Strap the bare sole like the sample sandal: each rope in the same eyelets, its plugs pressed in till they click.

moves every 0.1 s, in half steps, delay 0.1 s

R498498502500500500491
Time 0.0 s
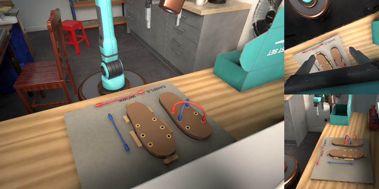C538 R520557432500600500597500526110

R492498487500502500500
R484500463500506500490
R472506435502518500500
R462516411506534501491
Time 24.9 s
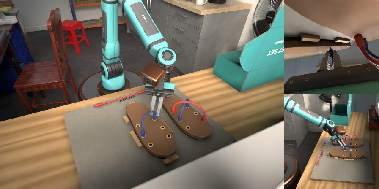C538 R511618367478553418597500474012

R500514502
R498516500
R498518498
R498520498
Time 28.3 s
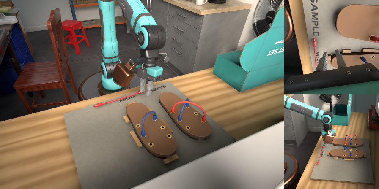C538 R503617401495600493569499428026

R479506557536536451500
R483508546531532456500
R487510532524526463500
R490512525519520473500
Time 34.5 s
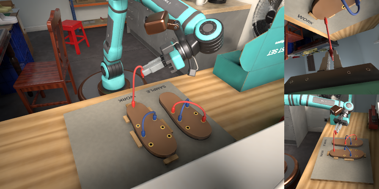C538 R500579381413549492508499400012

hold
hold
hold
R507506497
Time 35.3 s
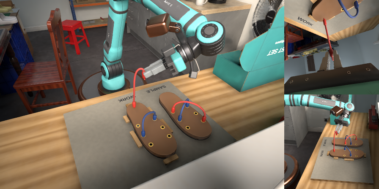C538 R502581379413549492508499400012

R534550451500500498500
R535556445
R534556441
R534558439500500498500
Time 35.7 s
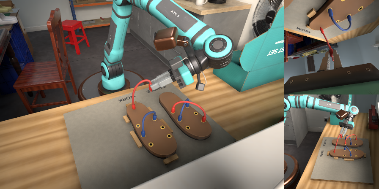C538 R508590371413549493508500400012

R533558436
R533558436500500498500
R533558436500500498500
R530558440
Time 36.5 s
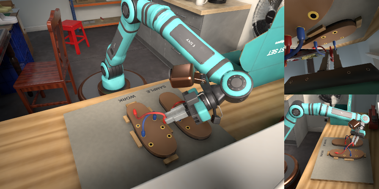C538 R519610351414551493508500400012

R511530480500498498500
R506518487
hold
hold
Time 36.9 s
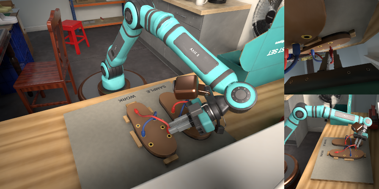C538 R522615347414551493509501400012

hold
R498498502
hold
hold
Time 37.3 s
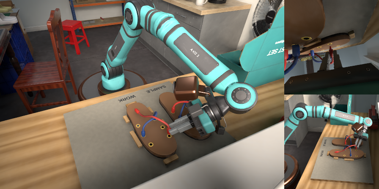C538 R522615347414551493509501400012

hold
hold
R500502502
R500508500
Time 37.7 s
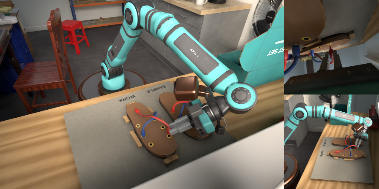C538 R522615347414551493509501400012

R500512500
R500514500
R502510502
R506506503
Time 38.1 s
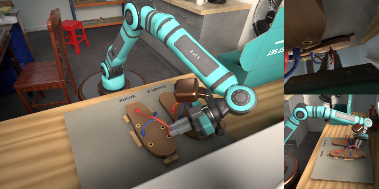C538 R522617347414551493509501400012

R506506503
R502510502
R500512502
R496514501
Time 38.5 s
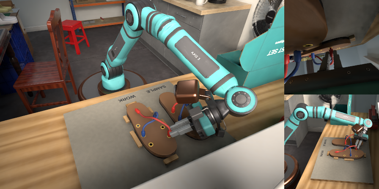C538 R522618347414550493509500400012

R496516501
R496516501
R496514501
R496510501
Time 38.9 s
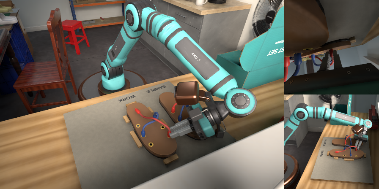C538 R522619347414550492509500400012

R498504502501502496500
R500498502
R500494502
R500492502
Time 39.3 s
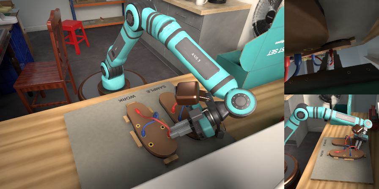C538 R522619347414550493508500400012

hold
hold
hold
hold
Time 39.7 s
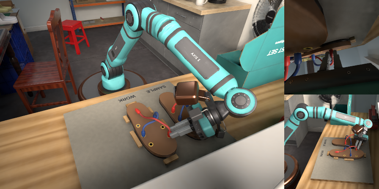C538 R523619347414551493508500400012

hold
R500498502
R498502502500500500514
hold
hold
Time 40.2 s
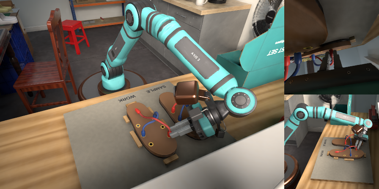C538 R523619347414551493508500400026

hold
R500494500500498500500
R514482502501492494500
R528468502502482488500
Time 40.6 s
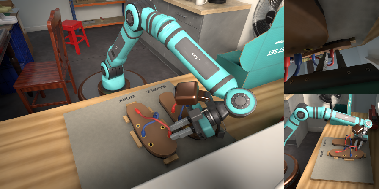C538 R523619347415552492509501400026

R536456506503470480500
R531452507504458472500
R523450510507448467500
R513450510512440463500
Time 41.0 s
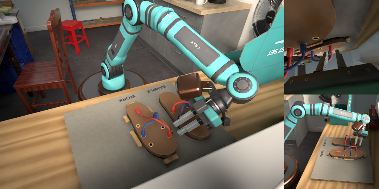C538 R528612348425562478529501404026

R504452513516436462500
R497456516520436463500
R489460520522436463500
R482462523526436466500
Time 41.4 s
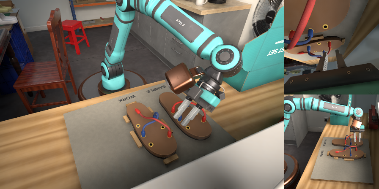C538 R529606350450579464560502420026

R473468528527436468500
R467474531531436471500
R460482536532436475500
R453488539536436477500
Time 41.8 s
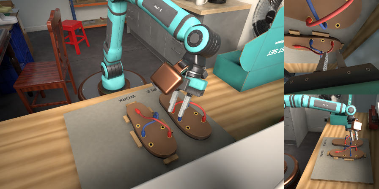C538 R524601355477591465585501447026

R447496542537436482500
R442502543539438484500
R440510545540438488500
R438516547542436493500
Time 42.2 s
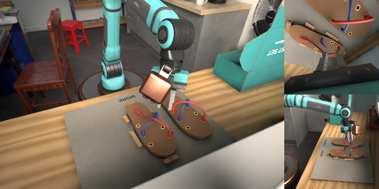C538 R517602361494597479597501476026

R436520546541436496500
R436526546541436498500
R438530545540438502500
R443532541539440506500
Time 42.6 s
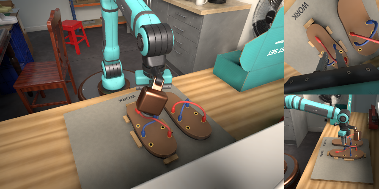C538 R505606369499600503599500516026

R450532536537444510500
R457530530533450511500
R466528525525460510500
R472526520519470509500
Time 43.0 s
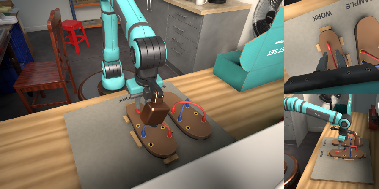C538 R498612374490597520590500544026

R482518513511482506500
R491510507
hold
hold
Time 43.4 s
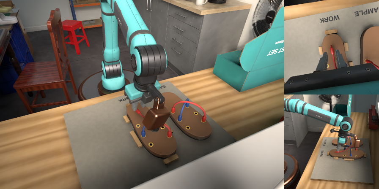C538 R496614375486596524586500551026

R500498502
hold
R502498502
hold
R502498502
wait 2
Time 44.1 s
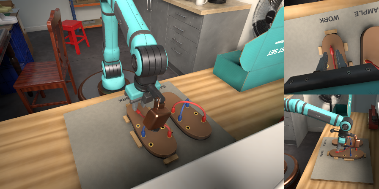C538 R496614375486596524586500551026

R500508502
R500518502
R500526502
R500526502
R500522502
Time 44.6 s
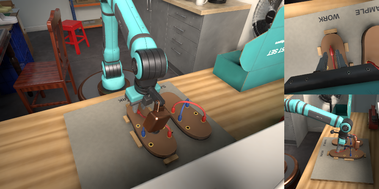C538 R496618375486596524586500551026

R500518502
hold
R500506502500500502474
hold
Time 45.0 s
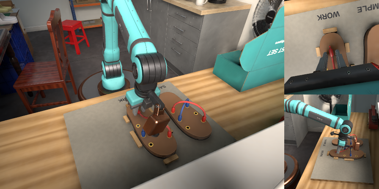C538 R496621375486596524586500551026

hold
hold
R498496500
R501484492496500497500
R503472484493500495500
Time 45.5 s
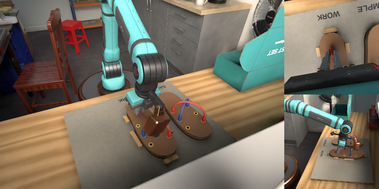C538 R496621375485596524586501551012

R503464482483494489500
R503466482474488484500
R501468484465480476500
R501472482462472474500
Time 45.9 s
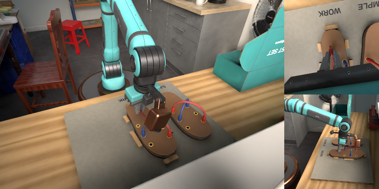C538 R497616372492599512583500556012

R501470480459466467500
R502470478457460463500
R500470476456458458500
R500470476457456455500
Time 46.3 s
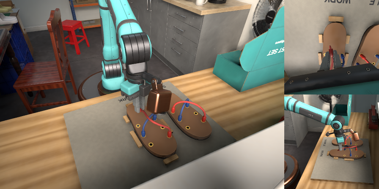C538 R497612369508599493572499570012

R498474473459456451500
R500478474462456447500
R498484475466456446500
R498488477470456445500
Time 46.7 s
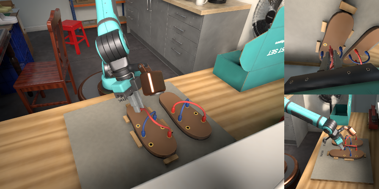C538 R497608364542588477549500587012

R497496479474456445500
R497502481478458446500
R498506486482462448500
R498510489485466453500
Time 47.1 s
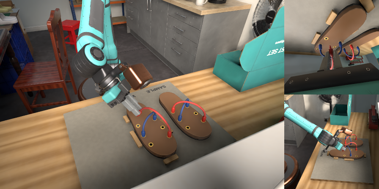C538 R497608361571568480527500596012

R499514492491470458500
R499520496493474466500
R501526496496480475500
R500528500497486481500
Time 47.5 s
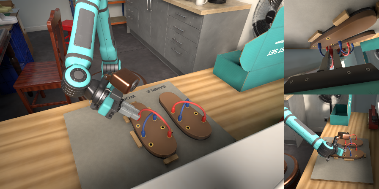C538 R497611359586550489512500599012

R502522500
R502512502
hold
hold
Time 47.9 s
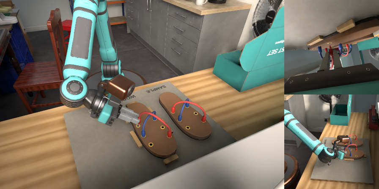C538 R497614359588546492509500600012

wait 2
R500504502
R498508502
R498514502
R500514502
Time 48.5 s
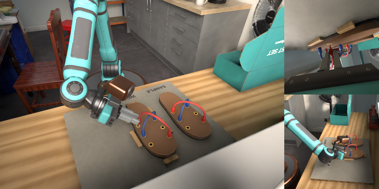C538 R496616359588546492509500600012

R498510502
R495506503
R496508501
R498510502
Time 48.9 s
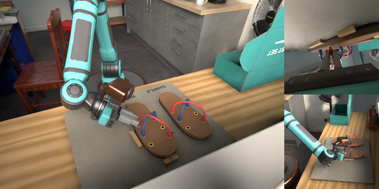C538 R496617359589546492509500600012

R500512502
R502514502
R504516501
R504516501
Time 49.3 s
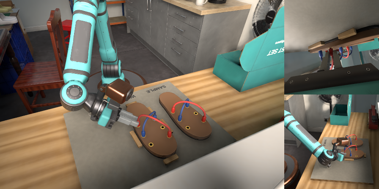C538 R496619359589545492509501600012

R504514501
R504510501
R502504502
R500498502
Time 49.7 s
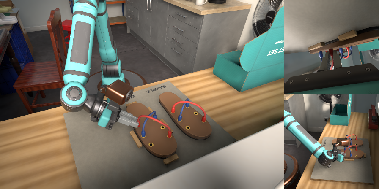C538 R496619359589545492509500600012

R500494502
R500492502
hold
hold
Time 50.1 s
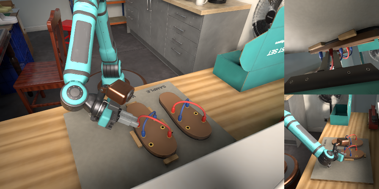C538 R496619359588546492509500600012

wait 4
R500496502
hold
hold
R502498502
R502500502500500500514
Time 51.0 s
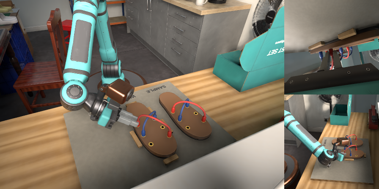C538 R496618359588546492509500600012

hold
hold
hold
R500496502
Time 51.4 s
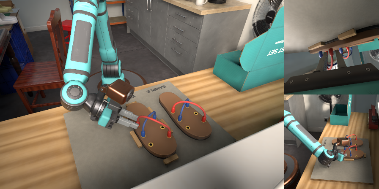C538 R496619359588546492509500600026

R496480501501502506500
R492464501502506512500
R486452502502516523500
R479450503505526531508
R471446503508536538500
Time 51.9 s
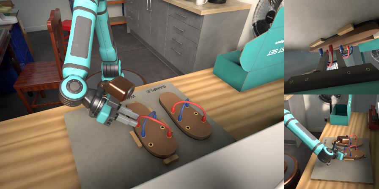C538 R495615359585551490512500599026

R463440502511542542526
R453432503513546545500
R445424501515546545530
R439422502518544541500
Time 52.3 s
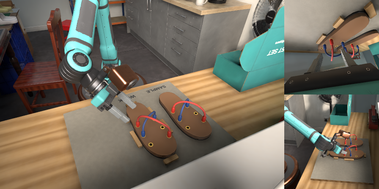C538 R488605359566572476536499593070

R439424502518540537530
R443430503514532529500
R449440502509522518500
R465458502505512509500
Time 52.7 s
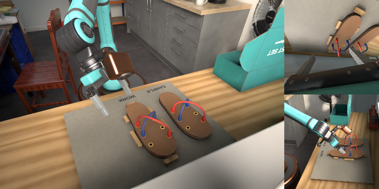C538 R478593359544585471555500584110

hold
R494490501
R500496502
hold
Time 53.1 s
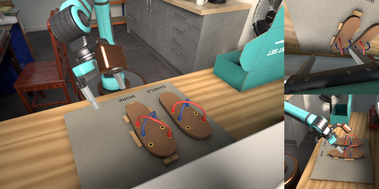C538 R475589359541586471558500582110

hold
hold
hold
R502498502
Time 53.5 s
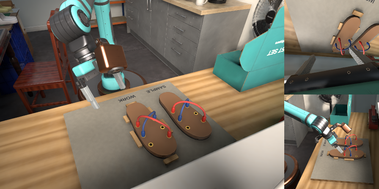C538 R475589359541586471558500582110

hold
hold
hold
hold
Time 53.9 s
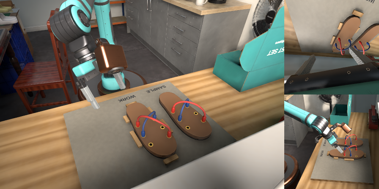C538 R475589359541586471558500582110

done
